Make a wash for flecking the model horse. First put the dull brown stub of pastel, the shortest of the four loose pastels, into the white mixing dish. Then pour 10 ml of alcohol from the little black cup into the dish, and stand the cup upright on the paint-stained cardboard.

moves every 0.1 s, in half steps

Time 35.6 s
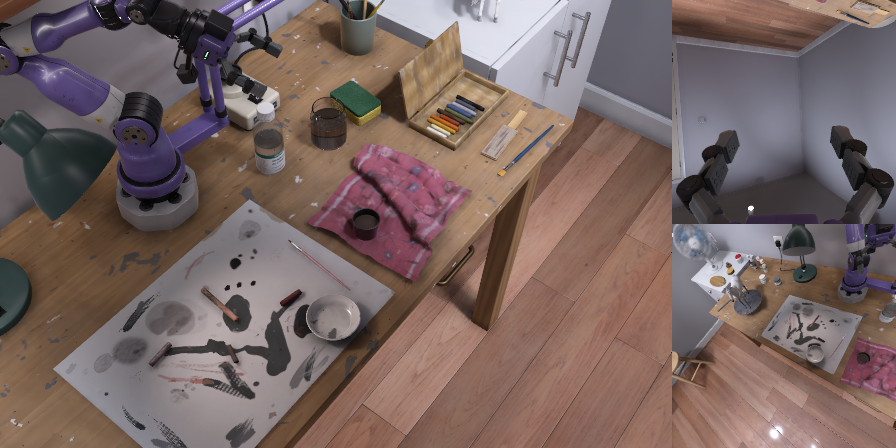C551 R477693479588545482520500598082

hold
R503504494500502503500
R509510486500506506500
R516522470500512511500
R523536452500518517500
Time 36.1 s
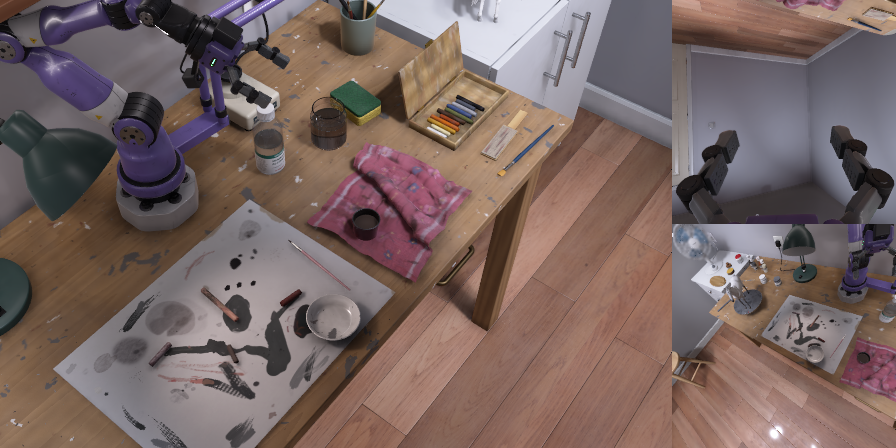C551 R480697474583551476527502596082

R525548434503524520500
R525556422504528524500
R518562415505530525500
R509566415507528521460
R499568417508528520460
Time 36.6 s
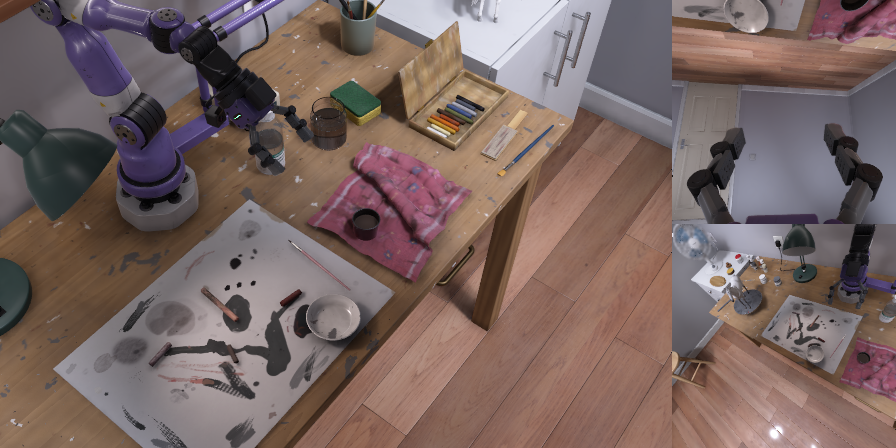C551 R485713452562568461550505587065

R491568419510528521460
R482570422511526520474
R476572425513526516500
R469572429514526514500
R462574433514524514500
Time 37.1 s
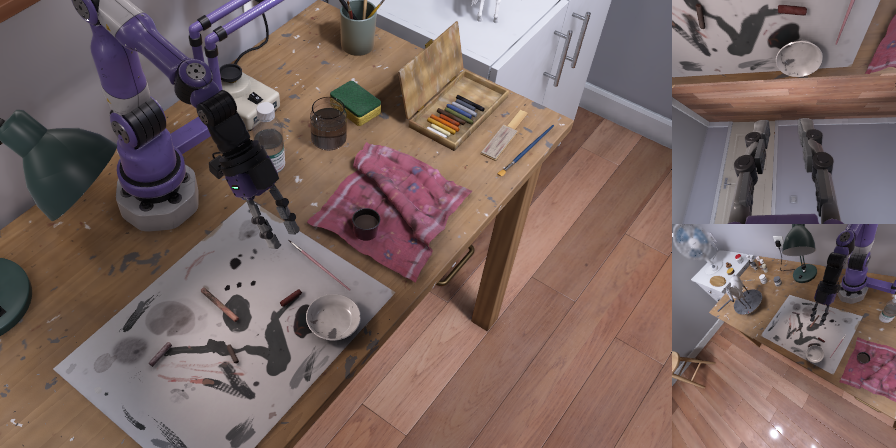C551 R479734431539582459569504573028

R455574437515524513500
R451576445515524513500
R447576452517526511500
R444576454517526509500
R444572463516522507500
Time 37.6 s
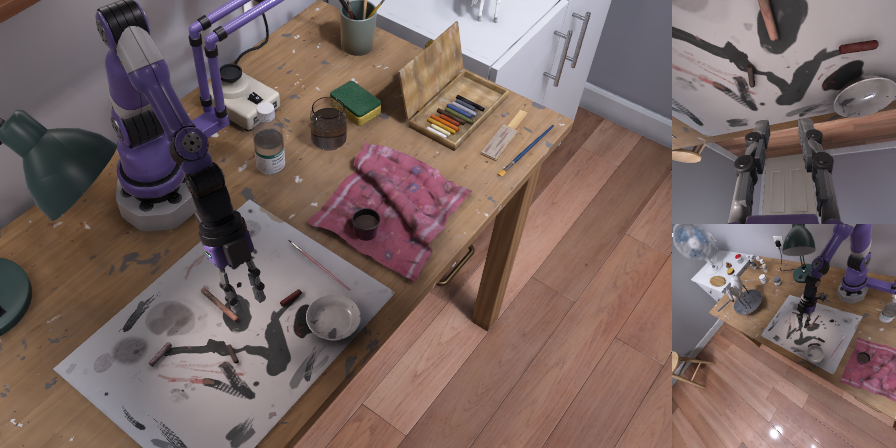C551 R465755417521592467583501556028

R446564471514520506500
R459548479510516504500
R475530489507510504500
R486516494
hold
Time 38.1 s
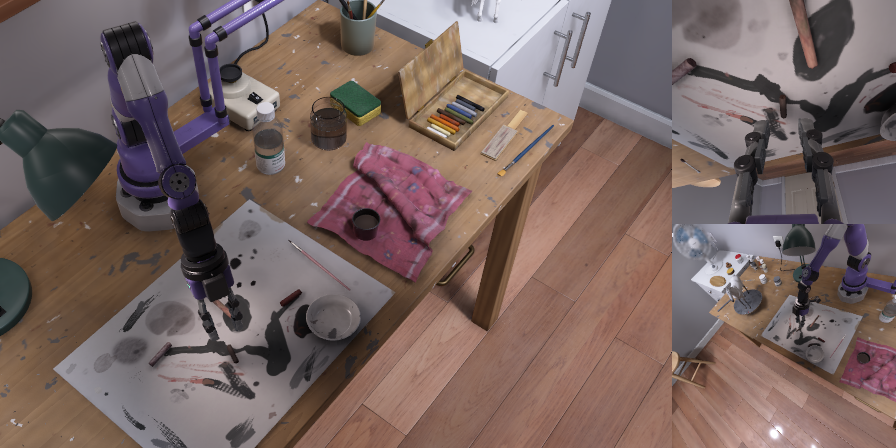C551 R457765412515595472588500547028

hold
R500500500
R501504499500502500500
R504510496
R506518492
R507524490500502500500
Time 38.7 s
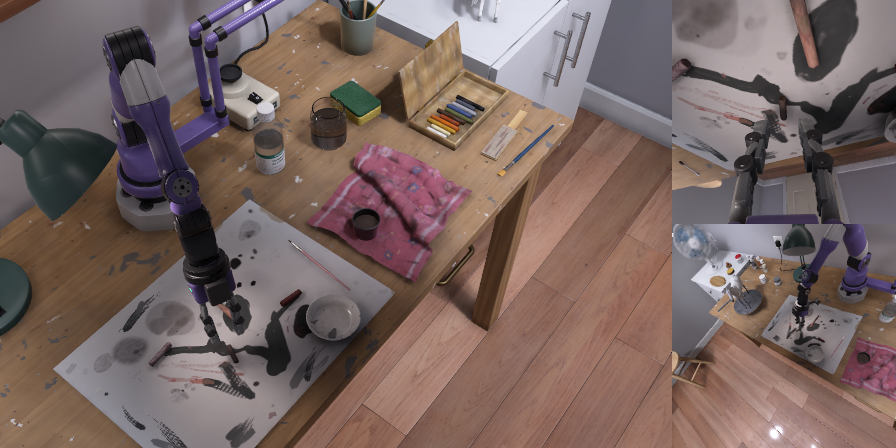C551 R458767411515595472589500546028

R507530490
R506530489
R504526490
R504520493
R504512496
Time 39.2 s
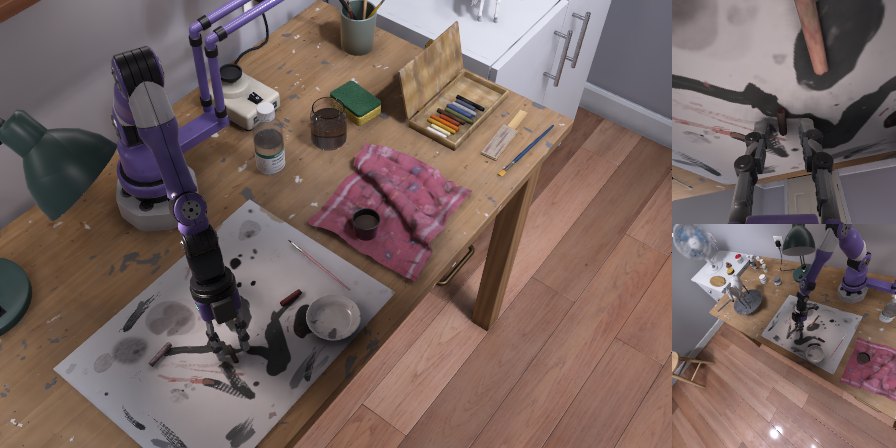C551 R459775409514595472589500546028

R501506499
hold
hold
R500500500500502500480
hold
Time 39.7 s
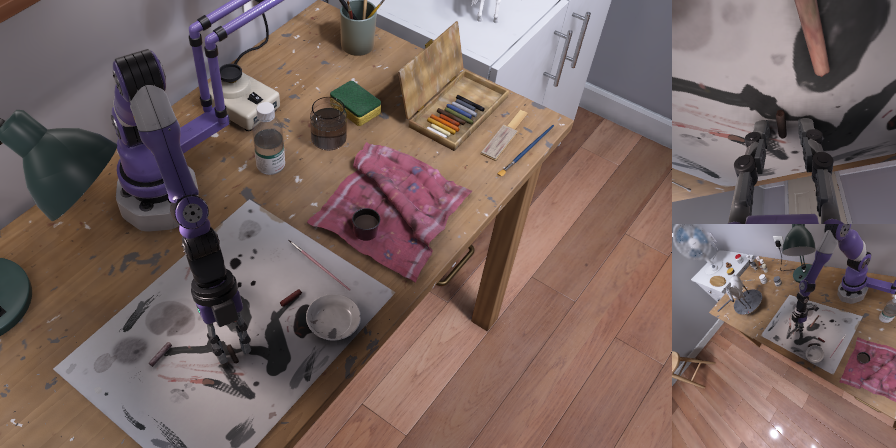C551 R459775408514595471589500545028

hold
hold
hold
hold
R500500500500500500497
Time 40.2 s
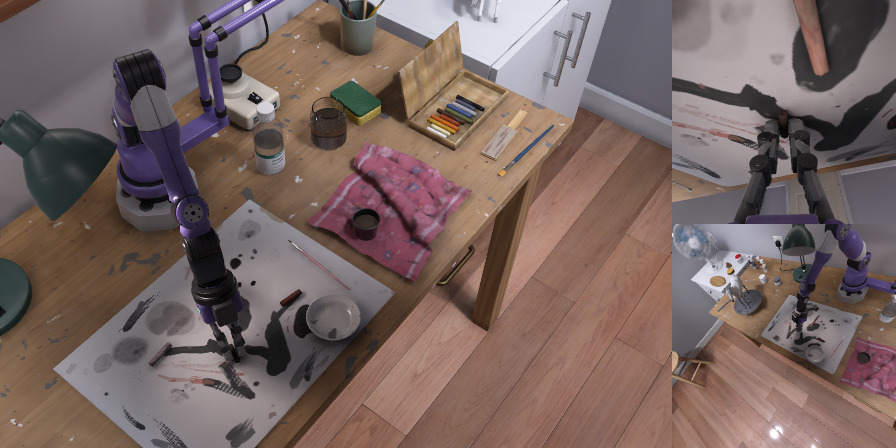C551 R459775408514595471589500545008

hold
hold
R500496500500498500500
R503488500
R514476506500494500500
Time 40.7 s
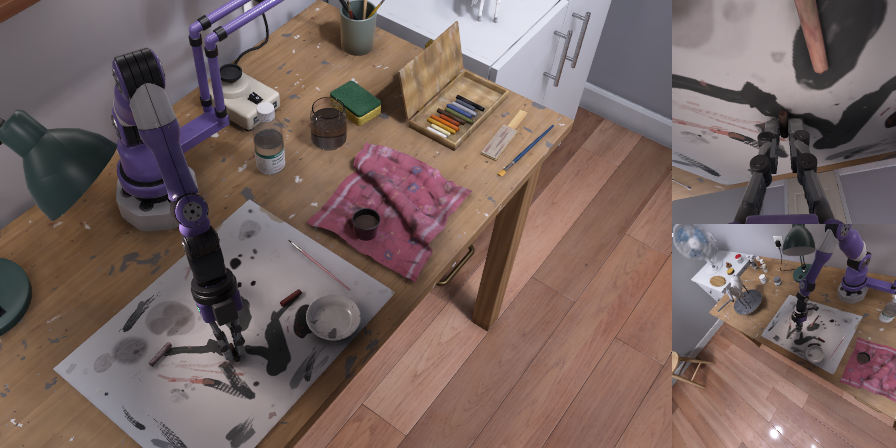C551 R460774409515595472589500546008

R528466509500488500500
R548460514500480500500
R568460520500472500500
R582470526500468500500
R590482529501466499500
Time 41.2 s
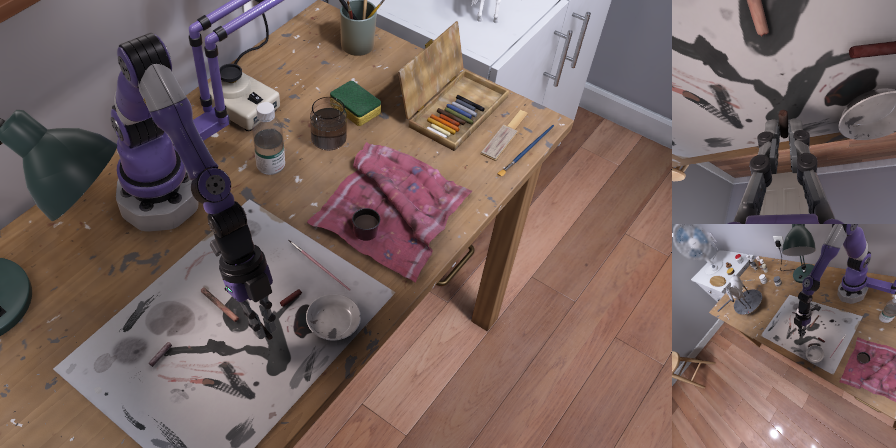C551 R475764413520595475577501563008

R593492529501464499500
R592500528500464500500
R583508525500468500500
R569512522500472497500
R547512516500480497500
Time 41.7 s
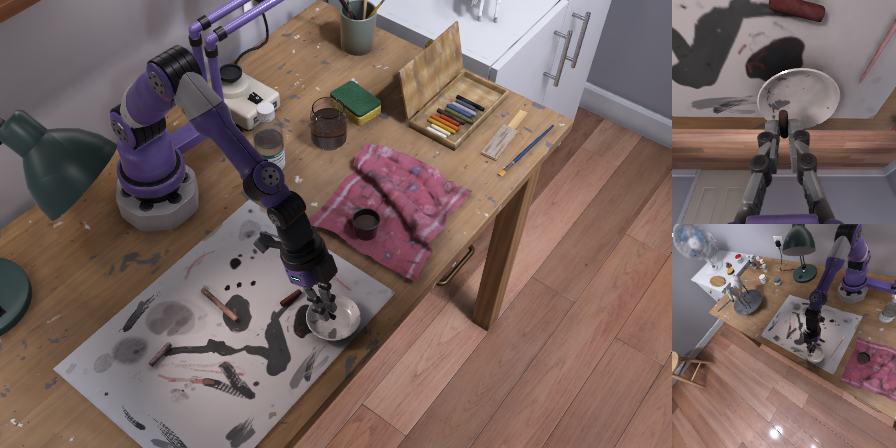C551 R498764421526595483554500584008

R528510509501488499500
R513506504
R504504501499498499500
hold
R500500500500500500500
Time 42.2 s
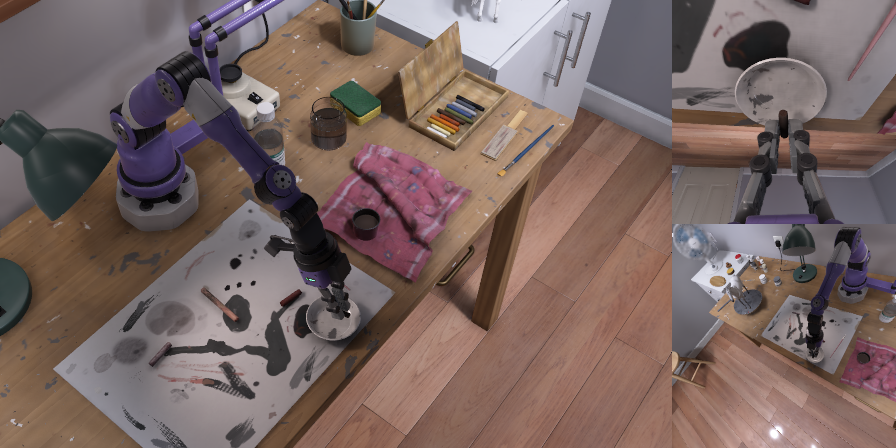C551 R502766422528595484549500587008

hold
hold
R499506499
R497514500
R497522500
R497526500
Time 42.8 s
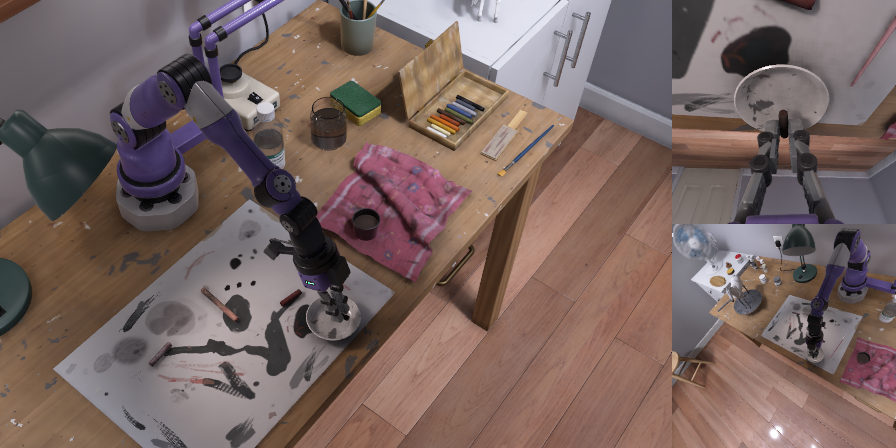C551 R502769422528595484549500587008

R499528501
R499524501
R500516500
R500508500500500500509
hold
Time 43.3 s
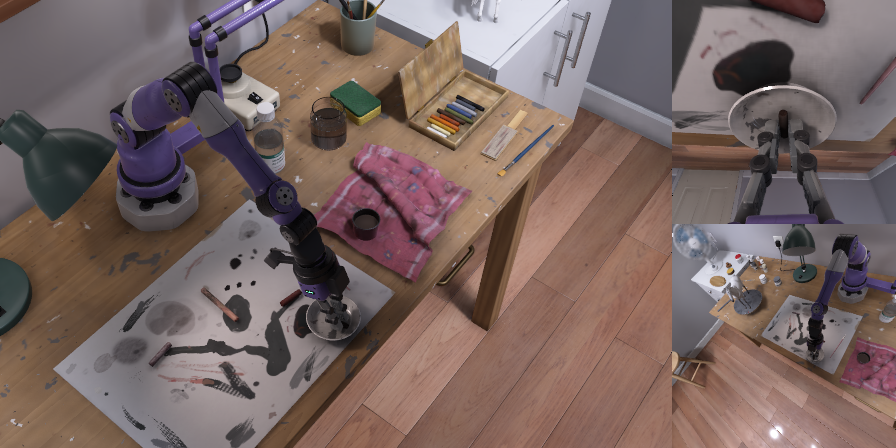C551 R502774422528595484549500587008

hold
R500500500
hold
hold
hold
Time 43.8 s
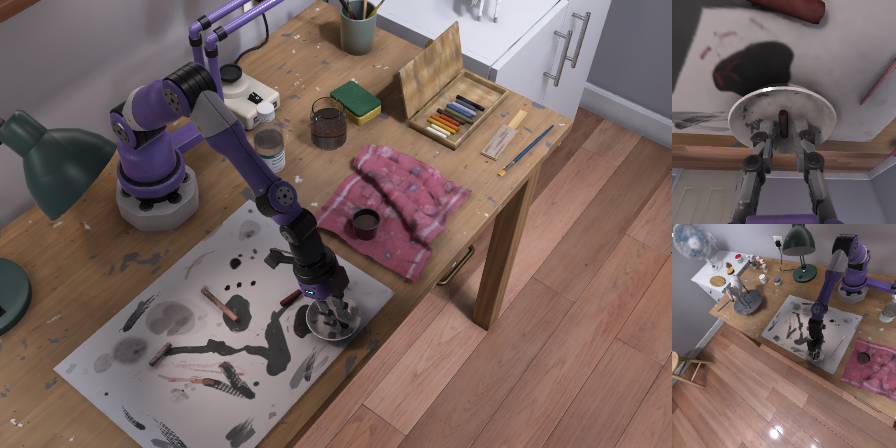C551 R501774422528595484549500587017

hold
R500494500
R499486501500502500500
R496474504504508499500
R496466510509516497500
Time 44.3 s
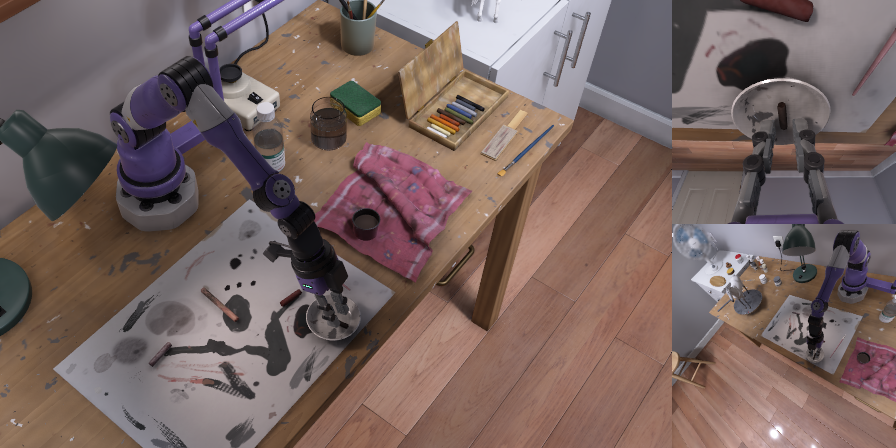C551 R501770423528595485553498585017

R498464516511528494500
R500466523516540493540
R501472533520550492540
R505478540523556492540
R505482542526558492540
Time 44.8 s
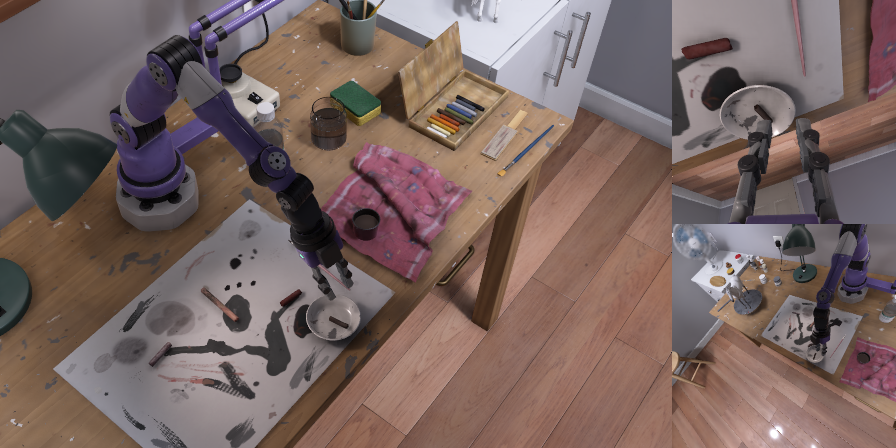C551 R501762432529595489583481552033

R507486544526558492540
R507490547524556493528
R507492547524556493500
R508494545525558495500
R510494547525558495500
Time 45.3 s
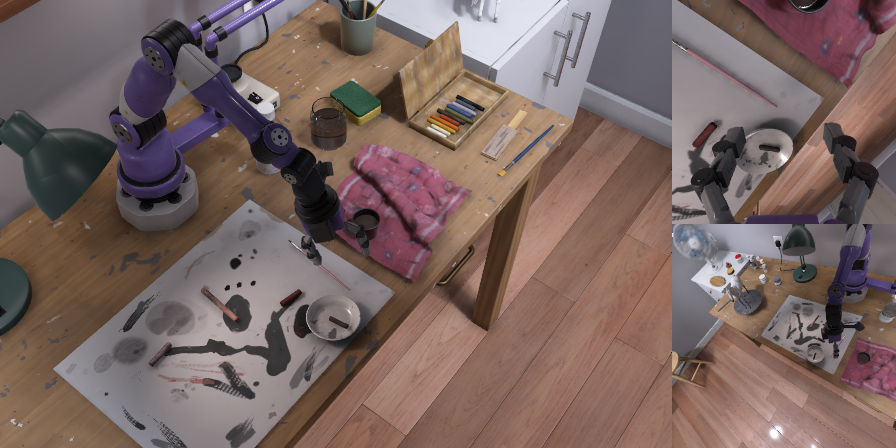C551 R503759445531595495595469494072

R510496547525558495500
R508496545527558496500
R508498545525558497500
R510500547525558497500
R510502547528556497500
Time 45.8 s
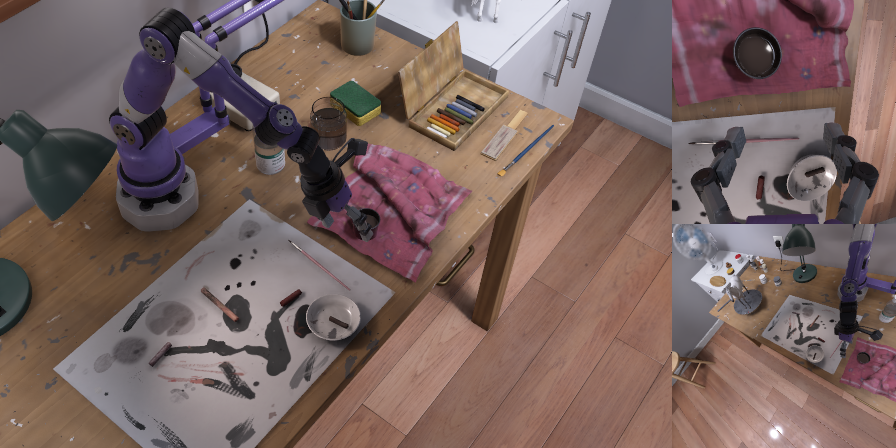C551 R506759458532595500574475438072

R511502545527556499500
R511504545525558500500
R511508545527556499500
R512510538525550500500
R510510530521544502500
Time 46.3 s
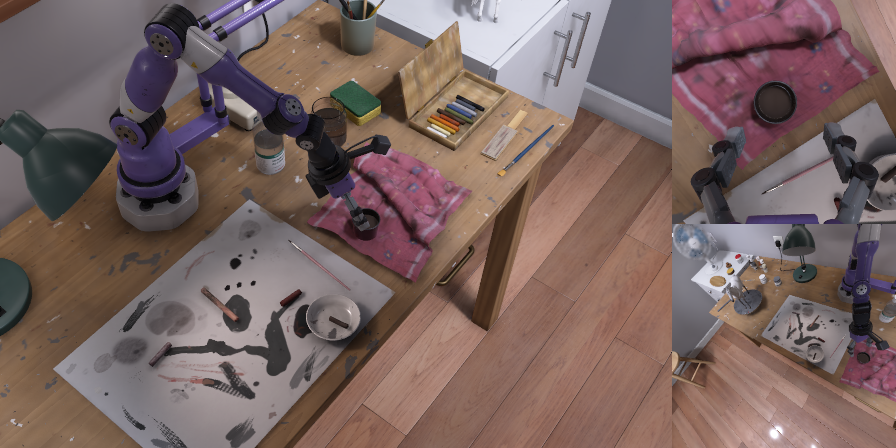C551 R509761469534594506532494406072

R507510521514532500500
R506508511508518500500
R501504504506508500500
hold
hold
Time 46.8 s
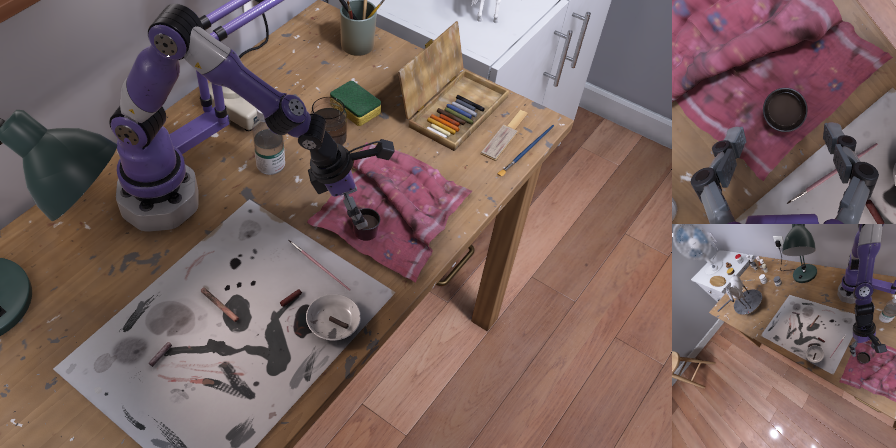C551 R510762472535594507520500402072

R503504500
R506510500
R508518500
R510526501
R510528501
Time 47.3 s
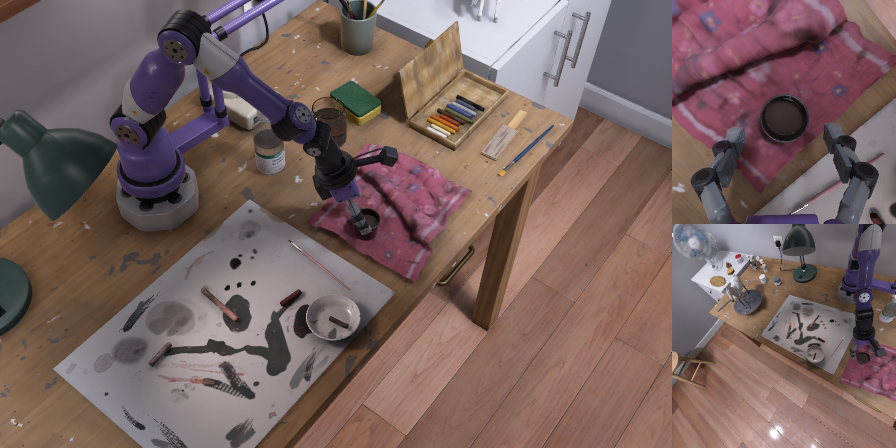C551 R512767472534594507520500402072

R510530501
R510526501
R507518501
R504510501
R503506500
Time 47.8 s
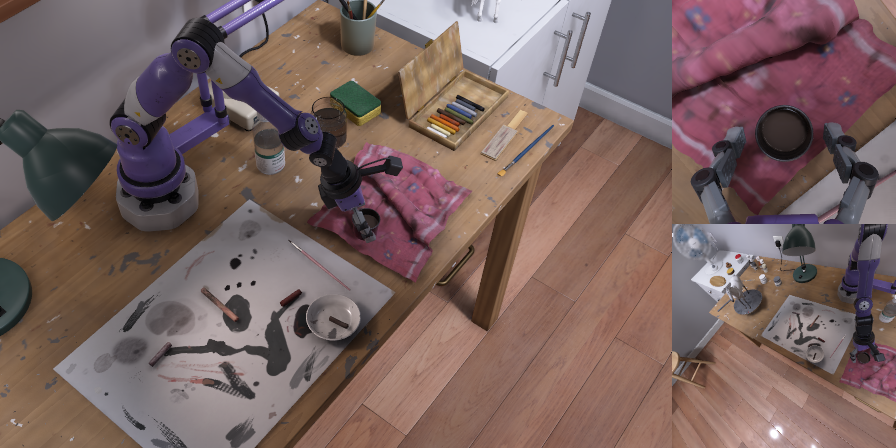C551 R514772472534594507520500402072

hold
R500502500
R500500500500500500474
hold
hold
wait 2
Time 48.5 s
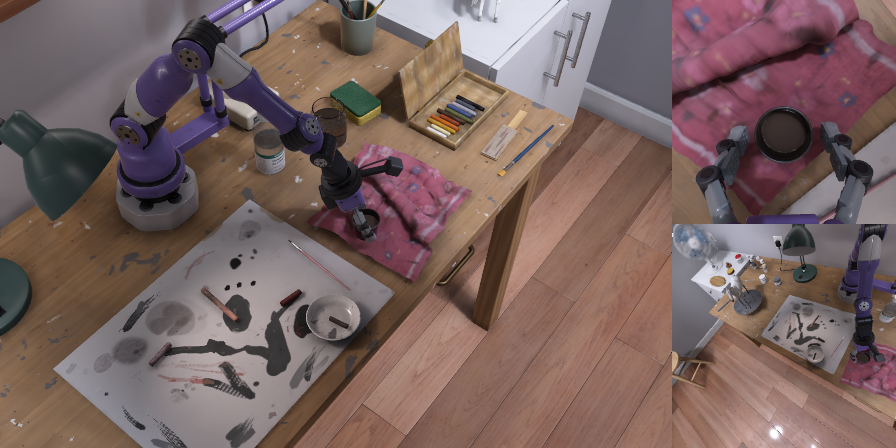C551 R514772472535594507520500402060

hold
hold
R500502500500500500497
hold
hold
